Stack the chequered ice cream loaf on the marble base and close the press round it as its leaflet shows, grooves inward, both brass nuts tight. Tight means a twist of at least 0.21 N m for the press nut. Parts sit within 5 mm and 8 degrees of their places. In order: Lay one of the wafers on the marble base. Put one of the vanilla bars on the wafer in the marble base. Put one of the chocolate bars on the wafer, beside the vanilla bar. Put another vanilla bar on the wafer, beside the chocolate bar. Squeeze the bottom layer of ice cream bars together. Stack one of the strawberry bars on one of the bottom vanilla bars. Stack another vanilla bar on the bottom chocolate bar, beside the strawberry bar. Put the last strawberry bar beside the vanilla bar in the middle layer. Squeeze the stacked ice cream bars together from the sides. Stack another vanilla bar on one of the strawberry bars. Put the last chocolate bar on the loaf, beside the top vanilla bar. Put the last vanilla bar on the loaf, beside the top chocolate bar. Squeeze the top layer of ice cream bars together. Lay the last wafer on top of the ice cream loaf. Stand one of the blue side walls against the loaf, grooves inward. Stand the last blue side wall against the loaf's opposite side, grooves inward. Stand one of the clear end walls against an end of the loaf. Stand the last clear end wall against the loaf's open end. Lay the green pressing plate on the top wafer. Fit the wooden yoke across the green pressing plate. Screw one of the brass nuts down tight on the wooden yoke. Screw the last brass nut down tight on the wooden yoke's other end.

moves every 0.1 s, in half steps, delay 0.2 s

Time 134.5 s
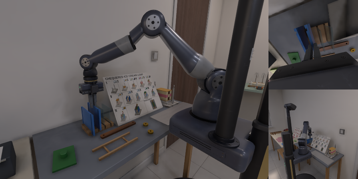C515 R449560404499600501575499566007e526465395

R499370504514500511500
R507366509514500511500
R515368517514500511500
R533378530512502510500
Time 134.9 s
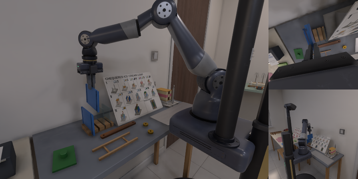C515 R449532405492599511575499566007e536455392

R549388543512502510500
R571412559509502508500
R587434572507504505500
R596460577504506503500
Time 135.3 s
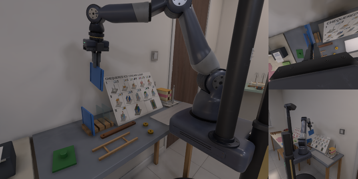C515 R461507416484597521576499565007e552444393

R602480578502506502500
R606492581
R606496581500504500500
R606498581500506500500
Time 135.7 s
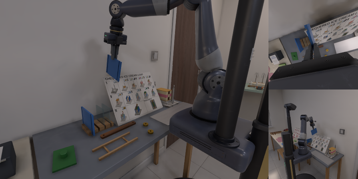C515 R481503431483596522578499563007e571437394

R606498581500506500500
R604498581500506500500
R606500583500506500500
R606500583500504502500
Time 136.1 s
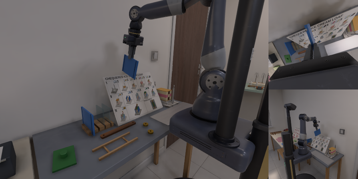C515 R503503449484596522581500559007e585435393

R604498581500504502500
R606498583500506500500
R604498583500506500500
R604500583500506500500
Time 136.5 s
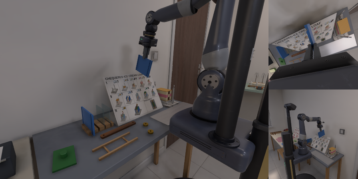C515 R526503467483596522583502556007e591434390

R604500583500504500500
R605500585500504500500
R603500585500506500500
R603508585500506500500
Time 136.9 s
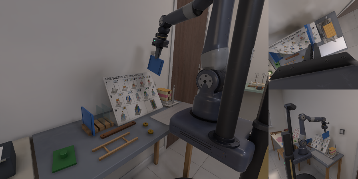C515 R549503484483596522584503554007e591435394

R602518582500506500500
R596540577500504500500
R586564569500504500500
R568590556500504500500
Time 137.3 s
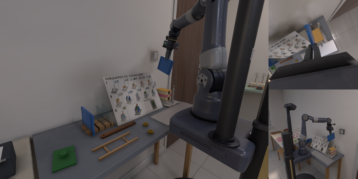C515 R573509504483596522586503550007e591436406

R550608541
R530620525500502500500
R514622513
R505612505
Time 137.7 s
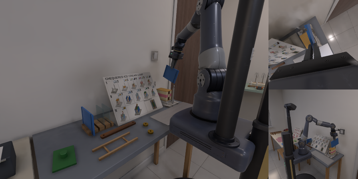C515 R583529511483596522587504549007e593440420

R500596500
R495574495
R491556490
R491536490
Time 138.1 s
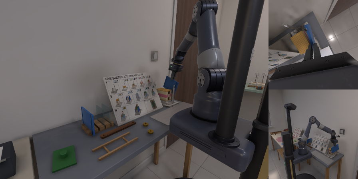C515 R583551512484596522588504548007e593445430

R493520493
R495508495
hold
hold
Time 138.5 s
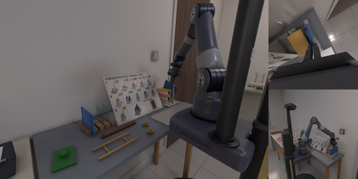C515 R581557510484596522588504548007e592446432

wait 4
R498500498
hold
hold
hold
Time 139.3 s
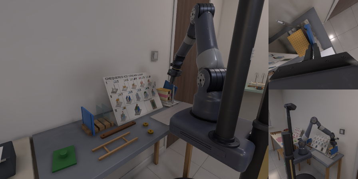C515 R581557510484596522588504548007e592446432

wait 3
R500502498502500498500
R500506500
R498508500
R498508498500496500500
R496506497500486500500
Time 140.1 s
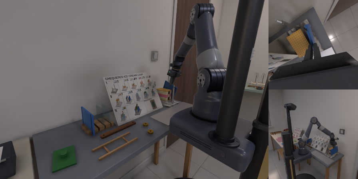C515 R581558510484596523587502549007e592446433

R496504497498478500500
R496502499498476498500
R496502499499478496500
R496504501497486493500
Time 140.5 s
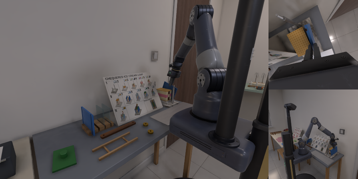C515 R580559510482596519580503560007e592447435

R494506501498494489500
R494508499498498487500
R494508499496498489500
R495510503494498489500
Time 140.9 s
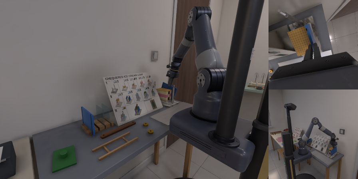C515 R578560510486598516576500565007e590448436

R495512503492498488500
R495512505490500488500
R493514505490500488500
R490514509486500487500
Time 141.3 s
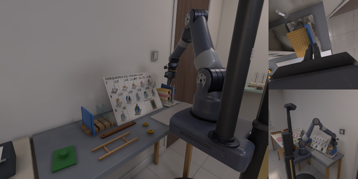C515 R576563512492599510575499566007e588451440

R490514510484500487500
R493512507490500490500
R498508502
hold
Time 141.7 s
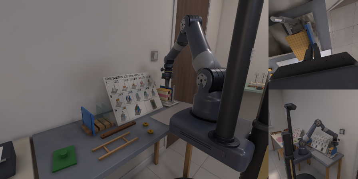C515 R574566514501600500575499567007e584456447

hold
R500500498502500500510
R500502498502500500509
hold
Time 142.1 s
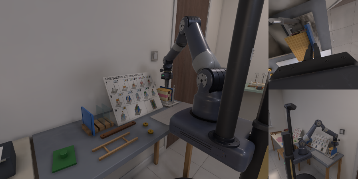C515 R574566514501600501575498567016e584456447

hold
R500490498
R500476498
R488464488500490500500
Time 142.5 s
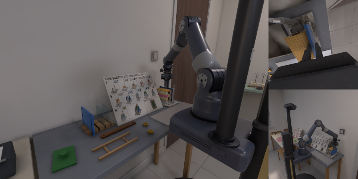C515 R574565514501600501575498567016e584456446

R469460470500476502500
R446458448498462502500
R424454432498450500500
R412452422500440500500
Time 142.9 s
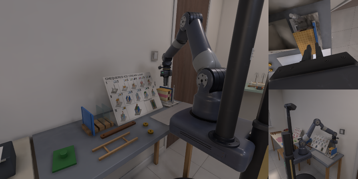C515 R567558508500600501563499578016e582451439

R409454415500436500500
R409460415498436502500
R407468415498436502500
R405474415498434500500
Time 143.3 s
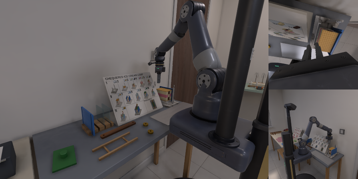C515 R544547488500600501515499599016e576444425

R405480413498434500500
R405486413498434502500
R405492413498434502500
R401496412500432502510
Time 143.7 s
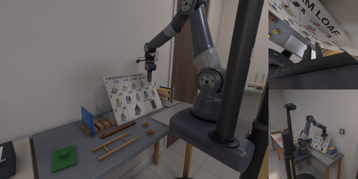C515 R526544471501600501471500596016e571441415

R401498414500432502500
R401500414498432500500
R403500414498432500500
R401500412498432502500
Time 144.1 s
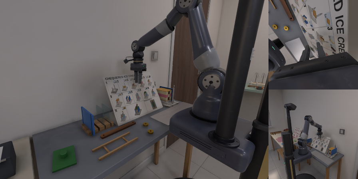C515 R504543453501600501428500569026e564442409

R403500414498434502500
R403502414500434502500
R403502414500432502500
R405506413498432502500
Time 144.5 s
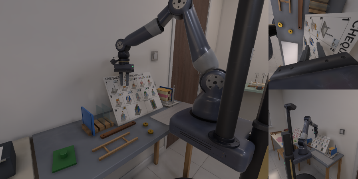C515 R483543433500600501403500525026e552446405

R405514415498434502500
R407524417500436500500
R412532422500440500500
R421540430498444502500
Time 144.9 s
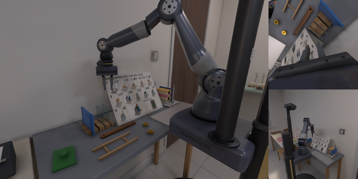C515 R462546414501600501403501474026e538454399

R433544440498452502500
R449542455500464502500
R461536467500474502500
R474528475500482502500
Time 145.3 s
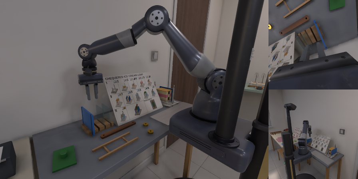C515 R446555401501600501419501442026e525466394

R484518485500488502500
R493508493
R498504498
hold
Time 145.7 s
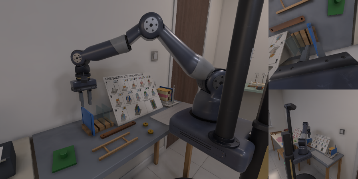C515 R442560397500600501425501434026e521471392

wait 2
R504496501500498500500
hold
R502498500
hold
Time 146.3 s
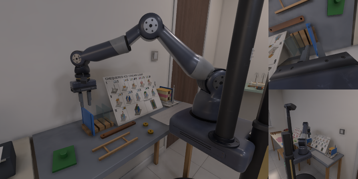C515 R442560397500600501426500433026e521471392

R502506500
R502516498
R504526499498500500500
R504532499
R502528500
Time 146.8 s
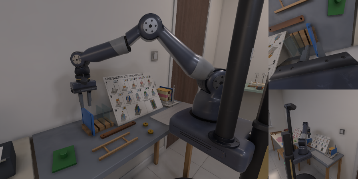C515 R442563397500600500426500433026e520472392

R502518500
R502508500500500500474
hold
hold
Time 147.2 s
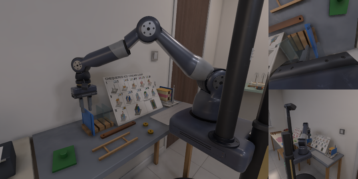C515 R442568397500600500426500433026e518474392

hold
hold
hold
hold
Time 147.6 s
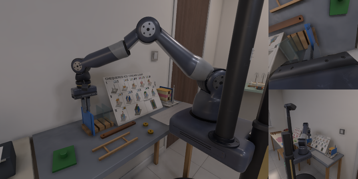C515 R442569397501600500426500433007e518474392

hold
hold
hold
R504498501
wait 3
R502482498
R504464499
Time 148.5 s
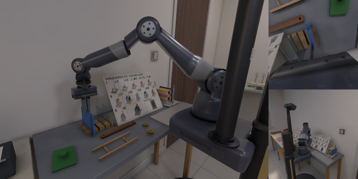C515 R442569397501600500426500433007e519474392

R509456495500502502500
R516458489500506502500
R540468466500514500500
R566480446500524498500
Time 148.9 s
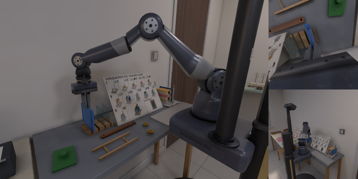C515 R444561396500600499424499435007e522469392

R587484432502532498500
R600482428502538500500
R613482444500548502500
R622486476500556502500
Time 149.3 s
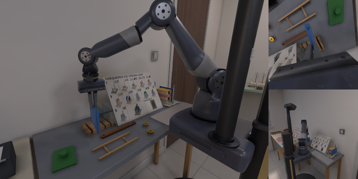C515 R461557382500600501411500454007e535456385

R621488519502564502500
R613490554504568503500
R609494573503568505500
R606496581503568507500
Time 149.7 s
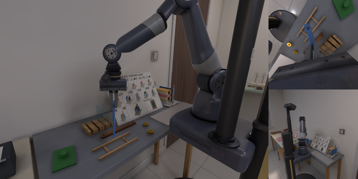C515 R489555386497600502400497505007e554443386

R606494583501568506500
R604494583501566506500
R602494582501566506500
R604494583501568508500
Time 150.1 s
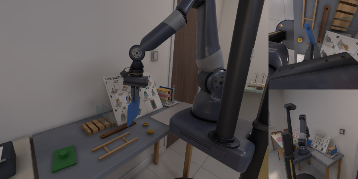C515 R511554403493600505416491553007e573437391

R604494583501568508500
R604496583501568508500
R602496582499566508500
R602494582498566510500
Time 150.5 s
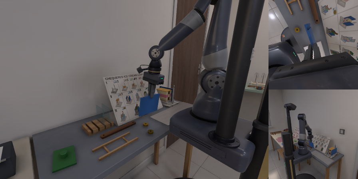C515 R531553419490599508448488585007e591434389

R602494582498566510500
R602494582498566510500
R599494584496566511500
R599496584496566511500
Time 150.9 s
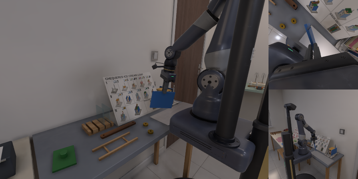C515 R556552439485598512503489599007e598435382

R599496586496564511500
R592496591496562511500
R564498600496552511500
R529500606497540508500
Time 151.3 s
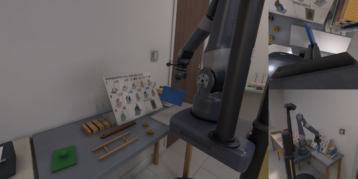C515 R576552457482597515549495587007e594434387

R486502605499522506500
R451504597504506503500
R437506585506496501500
R441506573504492501500
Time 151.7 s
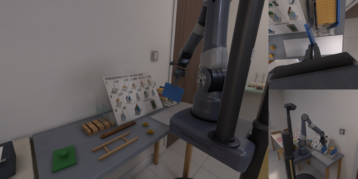C515 R571553478481597518561497580007e591436406

R451510559
R464514545502498502500
R477512529
R487508518
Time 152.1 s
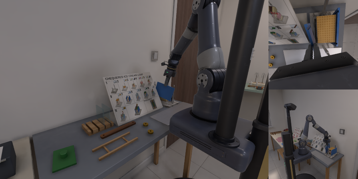C515 R562556489480596518558497581007e587440418

hold
hold
hold
hold
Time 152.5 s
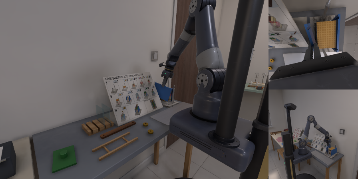C515 R561556491480596518558497581007e586441421

R500500500
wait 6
R500500498
hold
hold
hold
R500502500
R500506502500498502500
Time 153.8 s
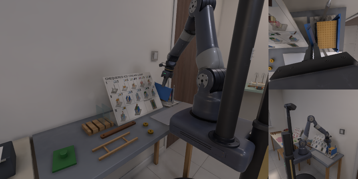C515 R561557491480596518558497581007e586441421

R500508502500500502500
R502508502500504500500
R502506502500514500500
R502508502500522500500
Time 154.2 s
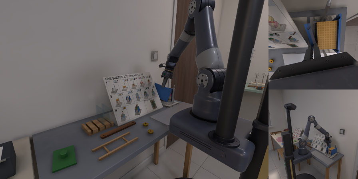C515 R560558491479596518559498581007e586442423

R502508502498524498500
R502510502496522497500
R501512504492514499500
R501514504490506498500
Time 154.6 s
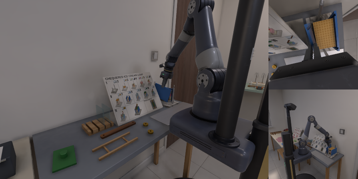C515 R561559493485597520572497569007e585442423

R501516504488504498500
R500518502490504498500
R497520504489502496500
R497524504489502494500
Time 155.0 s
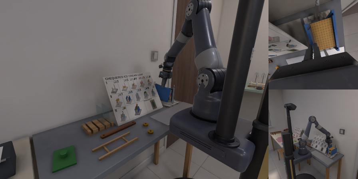C515 R561559495487598514574500568007e583444427

R495526505489502492500
R495528503489502492500
R493530505486500489500
R490526510486500489500
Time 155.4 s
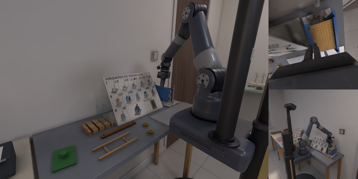C515 R559562497494600506574500567007e580447433

R494524509491500492500
R500518502
R503514496
hold
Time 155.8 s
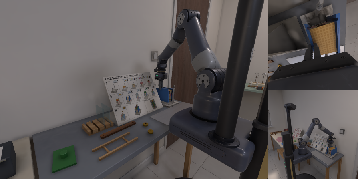C515 R557564499499600499574501567007e577451438

hold
R501502496
R503490494502500502500
R504482487507492509500
R508476479516482515500
R509478471519476519500
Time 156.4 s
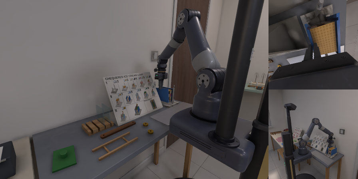C515 R558563499498600501574501567007e579449435

R507476469521470522500
R508482475519478518500
R507488481514486511500
R504494490507492505500
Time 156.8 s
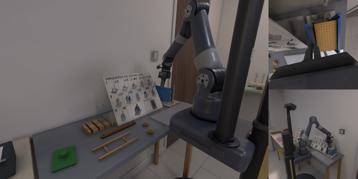C515 R559559493483597514561499579007e585442424

hold
hold
hold
hold
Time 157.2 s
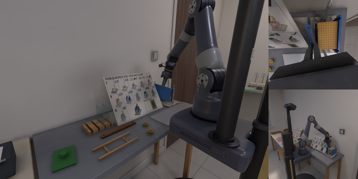C515 R560558491479596518557497582007e586441422

R502504500498500502500
R502510500
R502512502498502502500
R502508500500506500500
R504506503500514500500
